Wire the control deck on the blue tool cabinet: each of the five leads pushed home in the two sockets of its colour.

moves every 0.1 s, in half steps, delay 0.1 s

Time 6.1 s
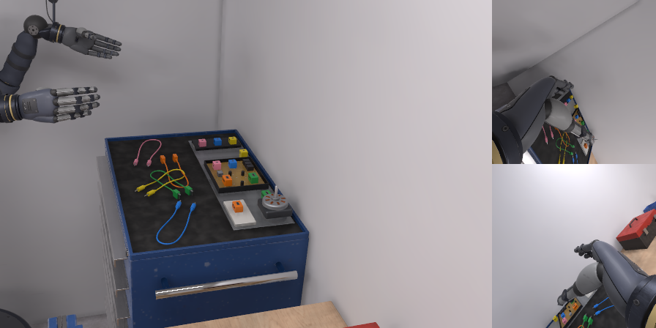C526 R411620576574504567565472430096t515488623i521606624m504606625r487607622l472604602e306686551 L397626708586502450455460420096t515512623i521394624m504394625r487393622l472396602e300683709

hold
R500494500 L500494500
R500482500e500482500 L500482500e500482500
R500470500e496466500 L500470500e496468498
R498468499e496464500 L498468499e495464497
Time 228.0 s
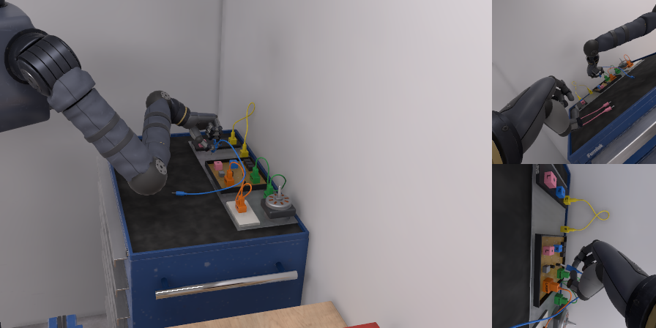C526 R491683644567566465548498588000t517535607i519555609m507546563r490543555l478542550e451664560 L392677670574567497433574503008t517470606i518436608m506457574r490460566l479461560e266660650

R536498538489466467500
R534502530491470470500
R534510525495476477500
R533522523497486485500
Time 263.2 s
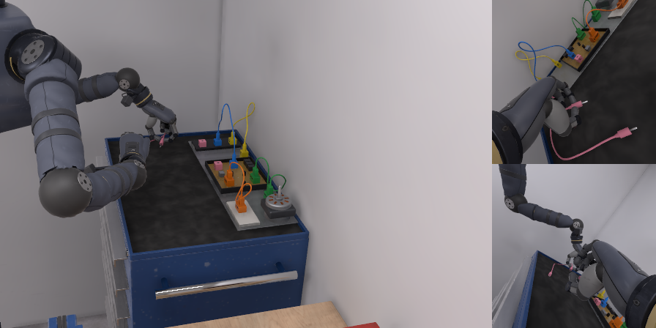C526 R431677612491567573491426567009t518530606i518564608m506544574r490540566l479539559e425636488 L448691670503600508400502505000t517466607i521445609m506455563r490457556l478459551e345666679

L551474537558508493500
L553478536559506491500t502486492i498512492
L554484538559506491500t503484491i499514491
L555488537558506490500t504482489i500516489
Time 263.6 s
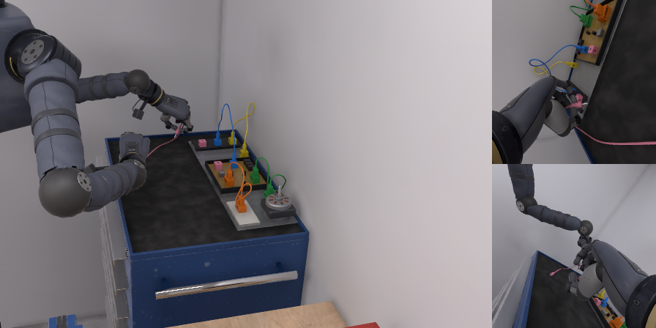C526 R431677612491567573491426567009t518530606i518564608m506544574r490540566l479539559e425636488 L460685679509586551401503512000t516465607i522446608m506455563r490457556l478459551e356660680

L552494535554506488500t504480488i502518487
L545502534550506488500t504478486i504521484
L541510529542506489500t503478485i505521483
L538518527534506491500
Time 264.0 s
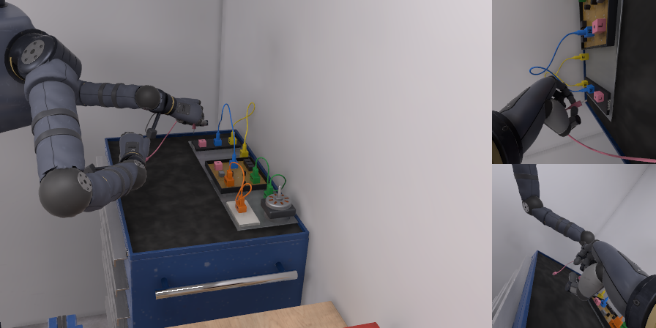C526 R431677611491567573491426567009t518530606i518564608m506544574r490540566l479539559e424636488 L471684689517558579402505518000t517465606i519445608m506455563r490457556l478459551e362657678

L528524520521504495500
L514528512508502498500
L504524505t502480487i504520484
L501516503t501484491i503517488m500499499r500499499l500499499
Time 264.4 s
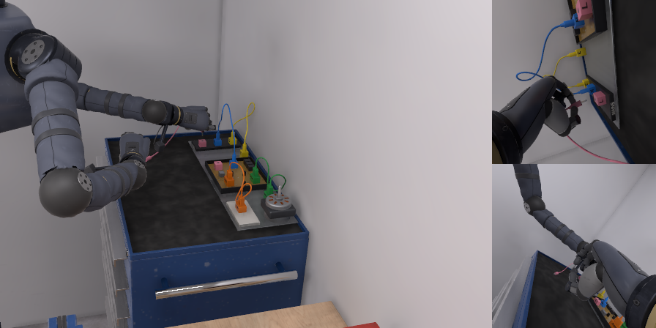C526 R431677612491567573491426567009t518530606i518564608m506544574r490540566l479539559e424636488 L477688693521546586402505521000t517465606i519445608m506455563r490457556l478459551e366656675

L500506500t501489494i503513491
L500502500t500490495i502512492
L500502500
hold
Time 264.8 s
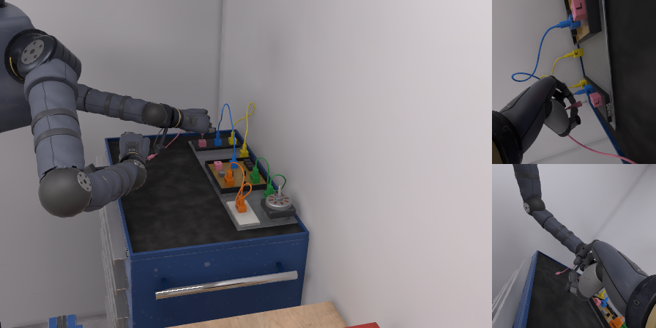C526 R431677612491567573491426567009t518530606i518564608m506544574r490540566l479539559e425636488 L477690693521547586402505521001t516465607i519445609m506454562r490457555l478458550e366657675

hold
hold
hold
hold
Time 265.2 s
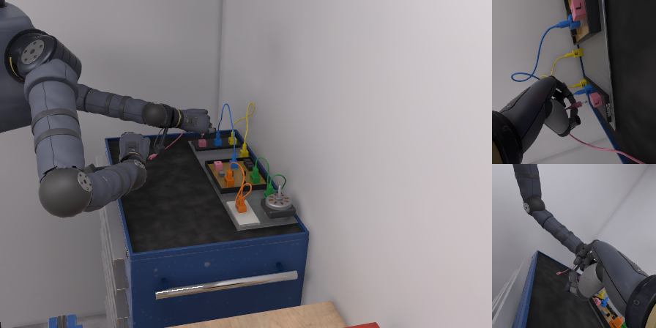C526 R431677612491567573491426567009t518530606i518564608m506544574r490540566l479539559e425636488 L477690693521547586402505521001t516466607i519445609m506454562r490457555l478458550e366657675

hold
hold
hold
hold
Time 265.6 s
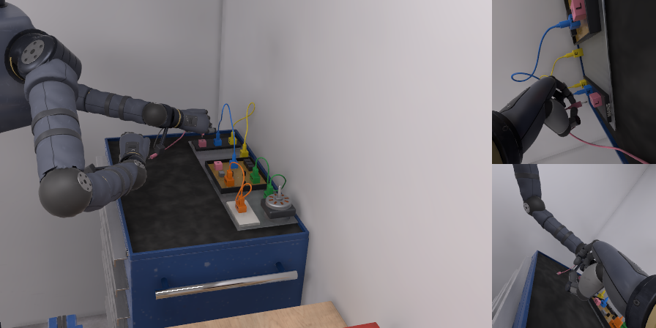C526 R431677612491567573491426567009t518530606i518564608m506544574r490540566l479539559e425636488 L477690693521547586402505521001t516466607i519445609m506454562r490457555l478458550e366657675

hold
Lt500490495m500500501r500500501l500501501
hold
hold
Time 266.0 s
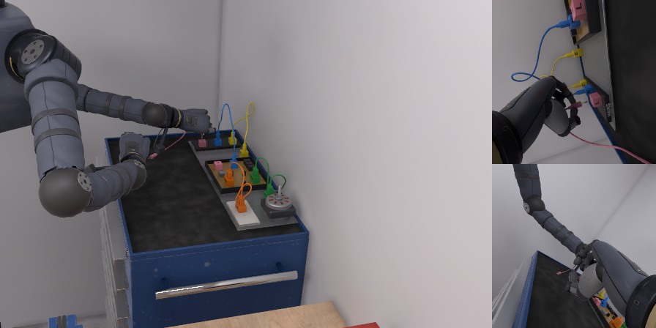C526 R431677612491567573491426567009t518530606i518564608m506544574r490540566l479539559e425636488 L477690693521547586402505521001t516466607i519445609m506454562r490457555l478458550e366657675

hold
hold
hold
hold
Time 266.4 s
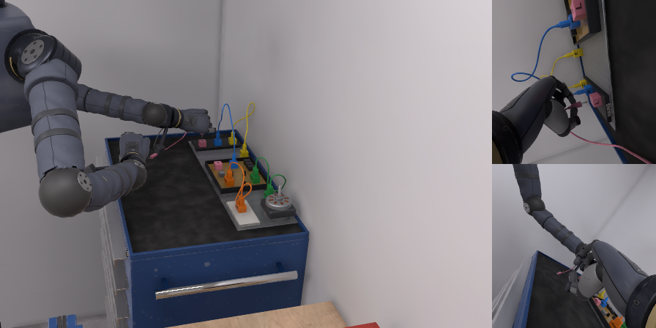C526 R431677612491567573491426567009t518530606i518564608m506544574r490540566l479539559e425636488 L477690693521547586402505521001t516466607i519445609m506454563r490457556l478459551e366657675

hold
L500506500509498496500
L500512500516498491500e505498496
L499512497513500493500e504492505
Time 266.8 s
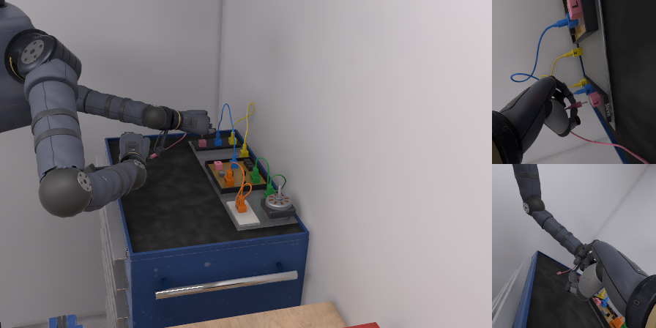C526 R431677612491567573491426567009t518530606i518564608m506544574r490540566l479539559e425636488 L477691693521542588402506520001t516466607i519445609m506454563r490457556l478458551e366657674

L500506500t499489494i503514490e503492506
L499508502i503513491e503496504
L499508502t499490495
hold
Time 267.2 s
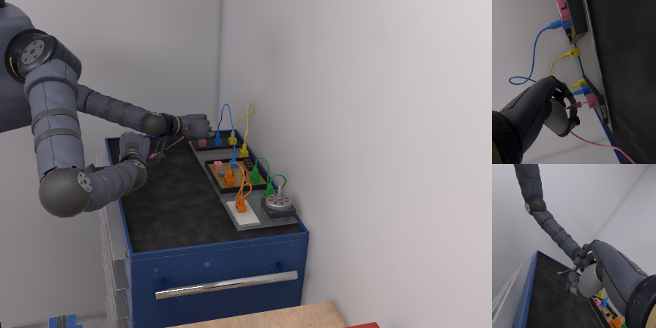C526 R431677612491567574491426567009t518530606i518564608m506544574r490540566l479539559e424636488 L477692693522538590402508521001t514465606i519445609m506454563r490457556l478458551e367656675

Lt501489494i503514490
Lt502487493i504516488
Lt503485492i504518487
Lt503482490i504519485
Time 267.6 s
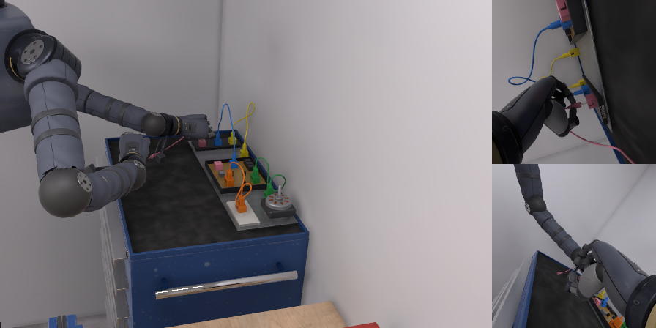C526 R431677611491567574491426567009t518530606i518564608m506544574r490540566l479539559e425636488 L477693693522538590402508521000t513465606i519445609m506454563r490457556l478458551e367656675

Lt504480489i505521483
Lt504479487i505522481
hold
hold
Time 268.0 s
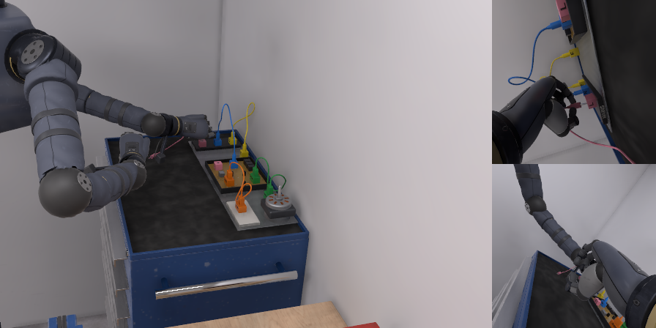C526 R431677611491567574491426567009t518530606i518564608m506544574r490540566l479539559e425636488 L477693693522539590402507521000t512465606i519446608m506454563r490457556l478458551e367656675

L500500500t505483491i504518485r499500499
Lt506488494i503514489m500500499l500499499
Lt506492497i502511492
Ll501500500
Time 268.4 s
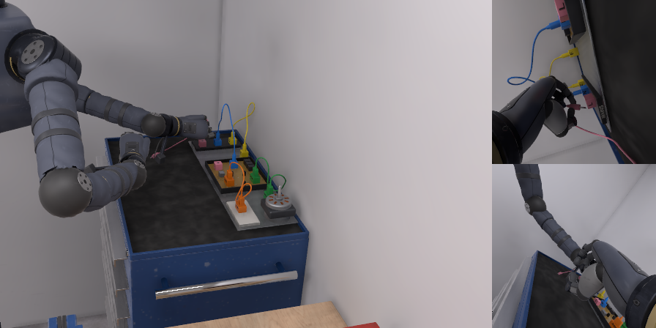C526 R431677612491567573491426567009t518530606i518564608m506544574r490540566l479539559e425636488 L477693693522538590402507521000t510464606i519446608m506454562r489457555l477458550e367656674

hold
hold
hold
hold
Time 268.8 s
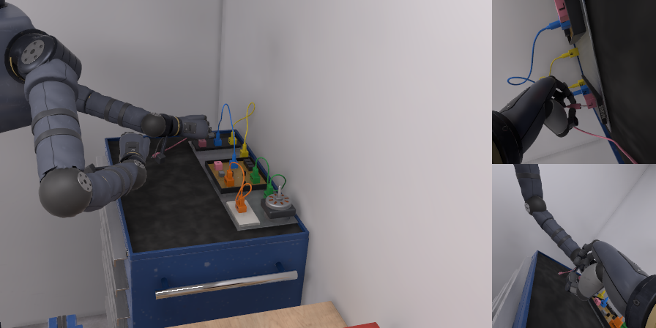C526 R431677612491567573491426567009t518530606i518564608m506544574r490540566l479539559e425636488 L477693693522538590402507521000t512465606i519446608m506454562r489457555l478458550e367656674

hold
hold
L500496500
L500492500
L502490501
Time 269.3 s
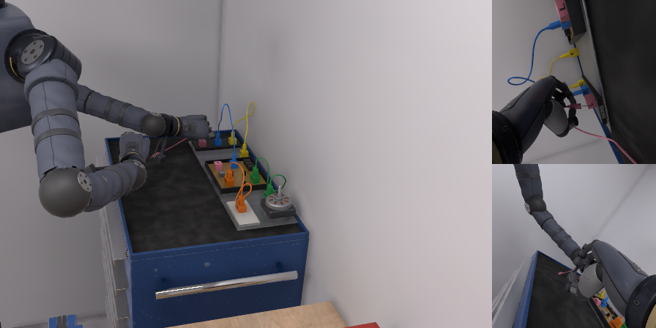C526 R431677612491567573491426567009t518530606i518564608m506544574r490540566l479539559e425636488 L477693693522538590402507521000t512465606i519446608m506454562r489457555l478458550e367656674

hold
L503496499
hold
hold
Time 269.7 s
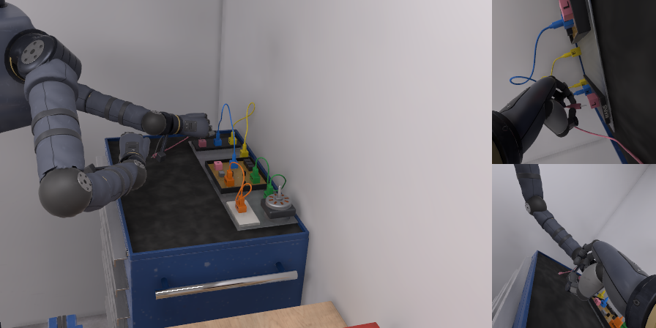C526 R431677612491567573491426567009t518530606i518564608m506544574r490540566l479539559e425636488 L478691693522538590402507521000t512465606i519446608m506454562r489457555l478458550e368655675

hold
hold
hold
L499500502490500490500
L499500506476498480500
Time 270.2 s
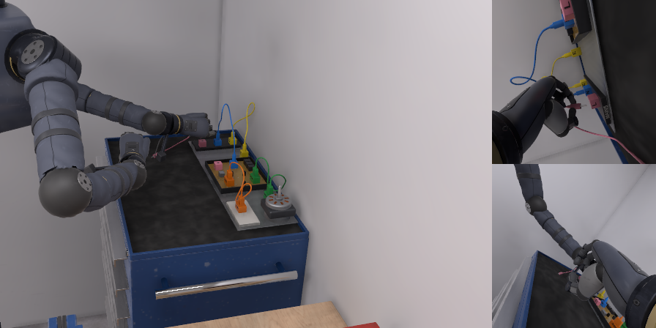C526 R431677612491567573491426567009t518530606i518564608m506544574r490540566l479539559e425636488 L478691693522539589403509521000t512465606i519446608m506454562r489457555l478458550e368655675

L498500508474498477500
L497502505476498478500
L498502504484500487500
L499502502496500495500
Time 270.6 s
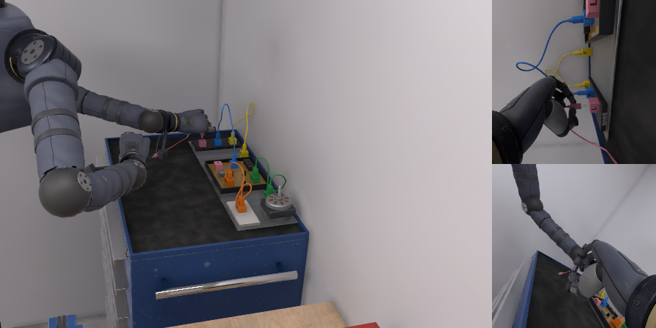C526 R431677612491567573491426567009t518530606i518564608m506544574r490540566l479539559e425636488 L478692694529551581405528516000t512465606i519446608m506454562r489457555l478458550e364658676

hold
hold
Lt505490496m500500501r500500501
hold
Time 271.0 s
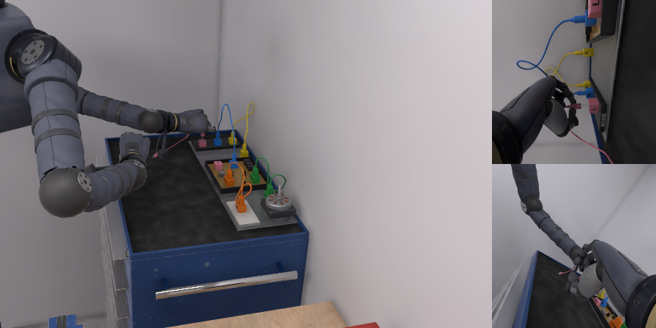C526 R431677611491567574491426567009t518530606i518564608m506544574r490540566l479539559e425636488 L478692694529551581406529516000t512465606i519446608m506454562r489457555l478458550e363658676

hold
L500500500
hold
hold
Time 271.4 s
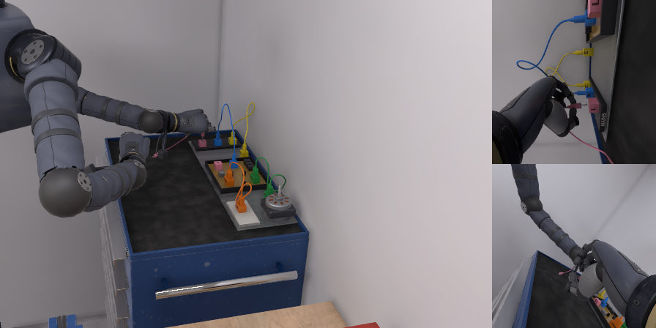C526 R431677612491567573491426567009t518530606i518564608m506544574r490540566l479539559e425636488 L478692694529551581406529516000t513466607i519446608m506454563r490457556l478458551e363658676

L501502503
L503506504
L502508501
L500506500
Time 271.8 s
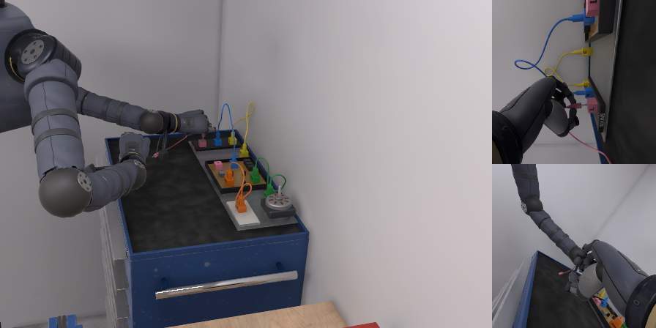C526 R431677612491567573491426567009t518530606i518564608m506544574r490540566l479539559e425636488 L478693694529551581405529516000t513466607i519446608m506454563r490457556l478458551e364658675

L500506500
hold
Lt505488494i503514490
Lt505485493i503515488
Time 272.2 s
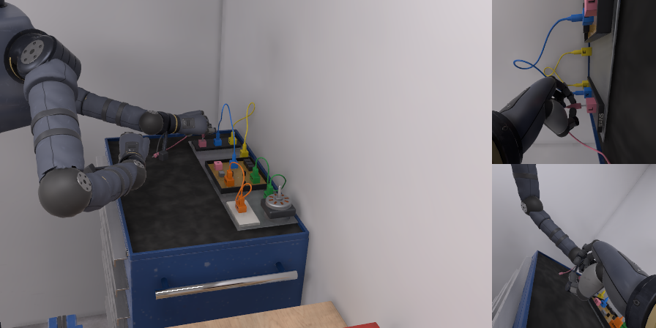C526 R431677611491567574491426567009t518530606i518564608m506544574r490540566l479539559e425636488 L478693694529551581406529516000t513466607i519446608m506454563r490457556l478458551e364658675

Lt505483491i504517486
Lt506481489i505519484
Lt506479488i505521482
Lt507478487i505521481
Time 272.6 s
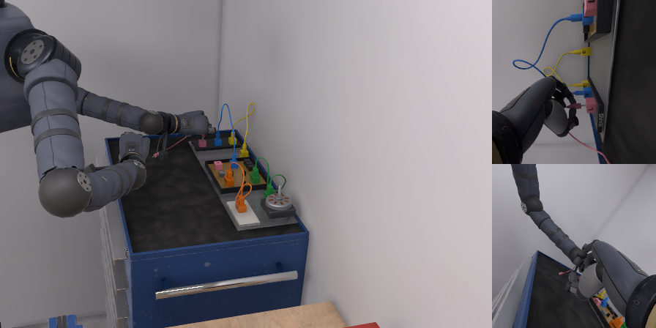C526 R431677612491567574491426567009t518530606i518564608m506544574r490540566l479539559e425636488 L478694694529551581406529516000t512465606i519446608m506454563r490457556l478458551e364658675

hold
hold
hold
hold
L498504495t507479488i505521482
